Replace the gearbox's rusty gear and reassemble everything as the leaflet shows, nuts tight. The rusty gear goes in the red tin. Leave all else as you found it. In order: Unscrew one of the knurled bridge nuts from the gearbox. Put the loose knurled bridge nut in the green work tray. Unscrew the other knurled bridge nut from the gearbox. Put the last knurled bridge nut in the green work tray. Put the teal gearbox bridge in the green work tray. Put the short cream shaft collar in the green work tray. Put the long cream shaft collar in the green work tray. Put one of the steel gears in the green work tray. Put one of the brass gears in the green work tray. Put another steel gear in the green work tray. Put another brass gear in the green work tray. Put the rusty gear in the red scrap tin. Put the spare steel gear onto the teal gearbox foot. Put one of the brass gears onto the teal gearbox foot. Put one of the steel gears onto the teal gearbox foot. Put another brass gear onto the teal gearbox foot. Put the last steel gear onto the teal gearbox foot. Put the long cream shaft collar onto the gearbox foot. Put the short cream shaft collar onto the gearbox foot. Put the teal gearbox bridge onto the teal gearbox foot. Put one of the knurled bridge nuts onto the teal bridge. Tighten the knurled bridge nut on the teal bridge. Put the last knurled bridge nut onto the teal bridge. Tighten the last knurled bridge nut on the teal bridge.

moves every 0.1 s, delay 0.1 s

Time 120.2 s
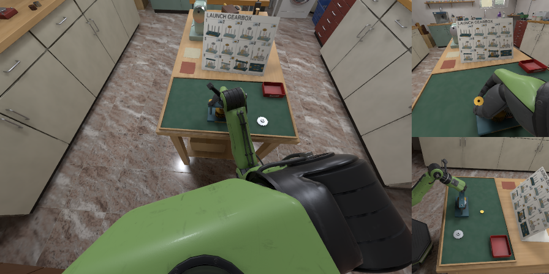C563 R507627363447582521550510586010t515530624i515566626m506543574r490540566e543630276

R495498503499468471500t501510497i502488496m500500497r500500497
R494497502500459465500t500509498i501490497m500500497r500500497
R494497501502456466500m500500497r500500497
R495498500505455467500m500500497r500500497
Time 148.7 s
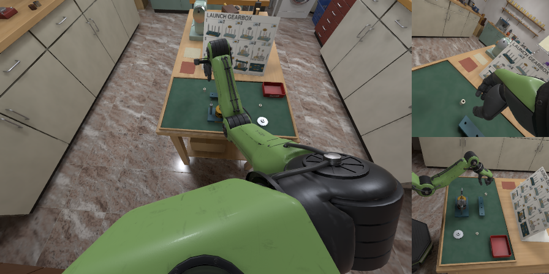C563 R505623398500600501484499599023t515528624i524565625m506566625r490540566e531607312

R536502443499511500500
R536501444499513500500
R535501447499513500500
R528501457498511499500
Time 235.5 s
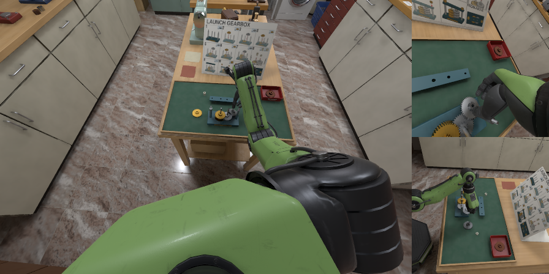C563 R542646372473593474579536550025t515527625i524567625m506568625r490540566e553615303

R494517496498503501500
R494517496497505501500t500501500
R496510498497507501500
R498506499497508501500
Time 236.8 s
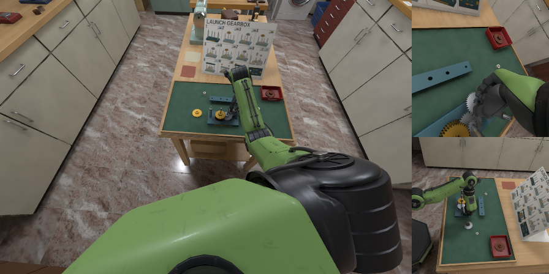C563 R539653370468590472584541535018t515530625i524564625m506563625r490540566e550615304

Rt500506499i500496500m500496500
Rt500503500i500496500m500501500
Rt500501500i499500500m501500500
Rt500506498i499498499m500498499r500500499
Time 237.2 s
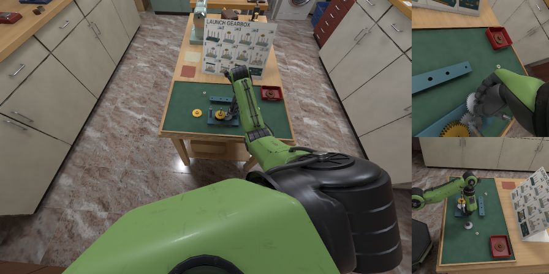C563 R539653371468590472584541535013t515532625i524560625m506560625r490540566e550615304

Rt501512496i499496498m500494498r500500497
Rt501515495i499494498m499493498
Ri499494498r500500497
Rr500500497
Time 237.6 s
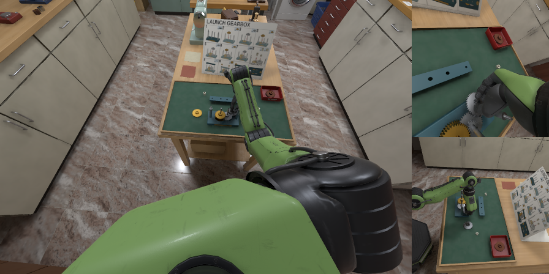C563 R539653371468590472584541535011t515533624i524560625m506560625r490540563e550615304

R500501499m500494497
R501499501r500500497
R502496502
R502493504501499500500r500501497
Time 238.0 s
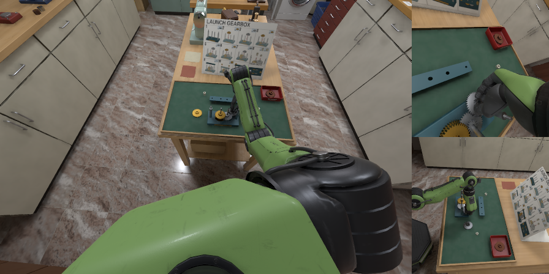C563 R540653371468590472584541535011t515534624i524560625m506560625r490540560e550615304

R502491505501498500500
R501494504
R501497502r500501499
hold
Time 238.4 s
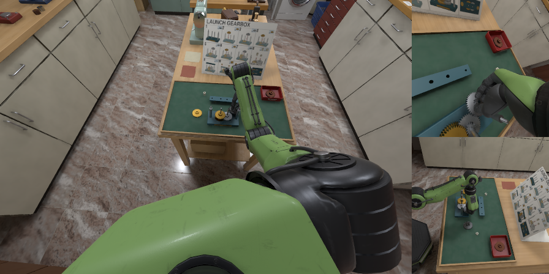C563 R540650372468591472584541537011t515534624i524560625m506560625r490541557e551613306

R500499500
Rr500501499
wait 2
R499492500505492500500
R497485500510483499500
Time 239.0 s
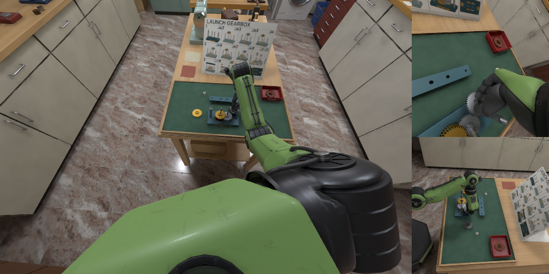C563 R540650372468591472584540537011t515534624i524560625m506560625r490543556e551613306

R497481500511480499500
R496481500511481498500
R496481500510482498500
R496482499509483497500
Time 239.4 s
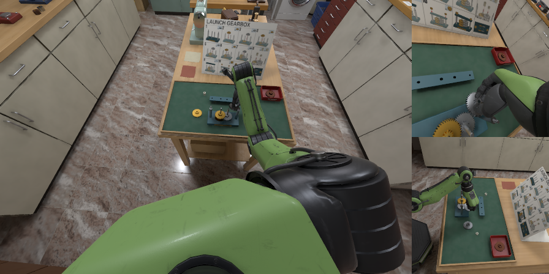C563 R540643373476595479571532563011t515534624i524560625m506560625r490543556e553617301

R497482499508484496500
R497482498508485496500
R495483495508484496500
R492485491508483496500
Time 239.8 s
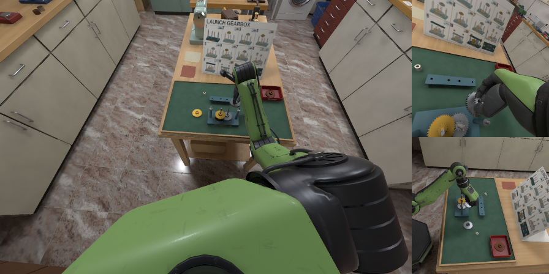C563 R539636373485598487555519581011t515534624i524560625m506560625r490543556e556618297

R488491487507482495500
R486496484506480495500
R484499483506480495500
R484500483506481495500
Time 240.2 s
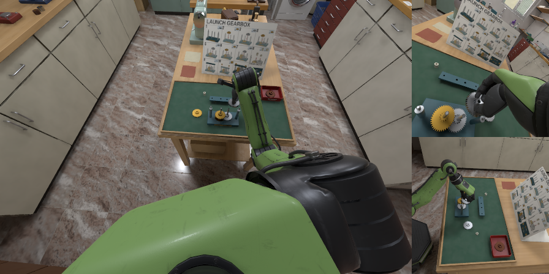C563 R535632368495600495532506595011t515534624i524560625m506560625r490543556e557622291

R487502486504486497500
R491504490501492499500
R494503495
hold
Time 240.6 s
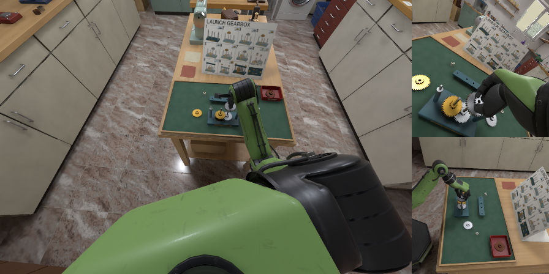C563 R531633362500600501512499599011t515534624i524560625m506560625r490543556e556626283

R499500499
hold
hold
hold
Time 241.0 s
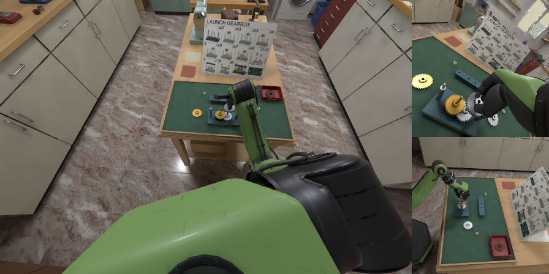C563 R530633361500600500511500599011t515534624i524560625m506560625r490543556e555626283

hold
R500501501
R500502501
R500504500500499500500
R500506500
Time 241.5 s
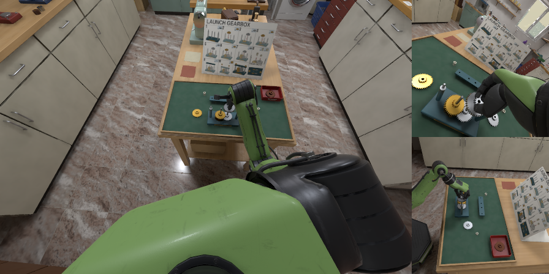C563 R530634362500600500511500599011t515534624i524560625m506560625r490543556e555626283

hold
R500504500
hold
hold
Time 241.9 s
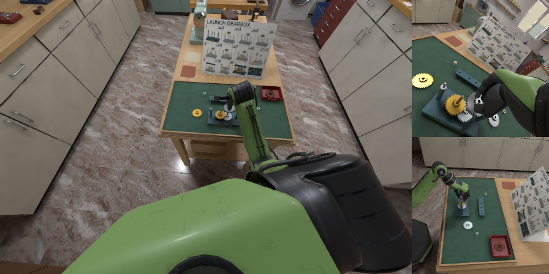C563 R530635362500600500511500599011t515534624i524560625m506560625r490543556e555626282

hold
hold
R500509500500499500500
R500519500500498500500
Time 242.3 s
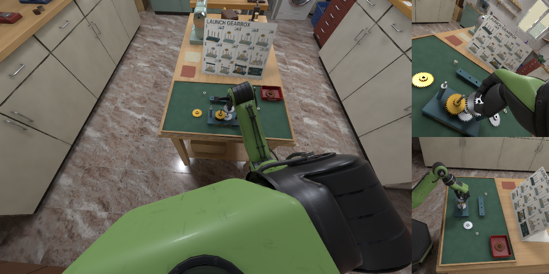C563 R530636362500600500511500599011t515534624i524560625m506560625r490543556e555626282

R500525500500498500500
R500524500500498500500
R500518499
R500511500t501510497i499496499m500495498
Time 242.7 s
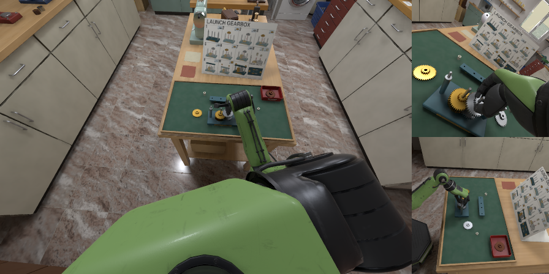C563 R530646362500600500508500600011t515534624i524560625m506560625r490543556e556628277

R500505500t500503499i500498499m500498499
Rt500499500i500501500m500501500
Rt500498500i500502500m500502500
Rt500497500i500503500m500503500
Rt500497500i500503500m500503500
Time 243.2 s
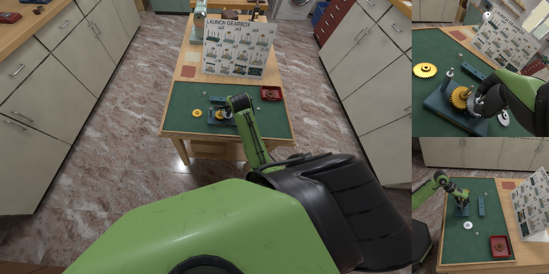C563 R530648362500600500507500600014t515532624i524562625m506561625r490543556e556628276

hold
R500499500
R500495500
R500488500t500497500i500502500m500502500r500499503
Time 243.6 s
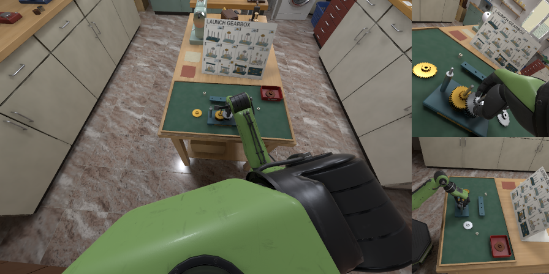C563 R530648362500600500508500600020t515529624i524564625m506564625r490543556e556628276

R500471500500502500500m500503500r500498506
R498457501i500502500r500497506
R488462503500497500500r500499506
R475477506500490500500r500500504
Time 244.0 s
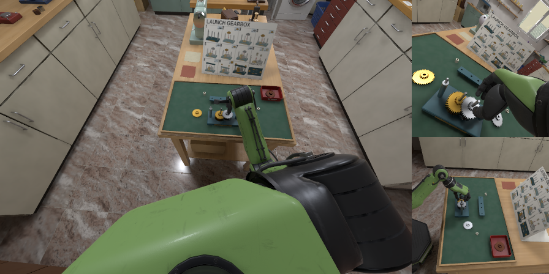C563 R530637362500600500510500600025t515527624i524566625m506567625r490540561e555627281

R458490511500483500500r500500503
R445498514500477500500
R439501515500476500500r500500501
R439502515500477500500
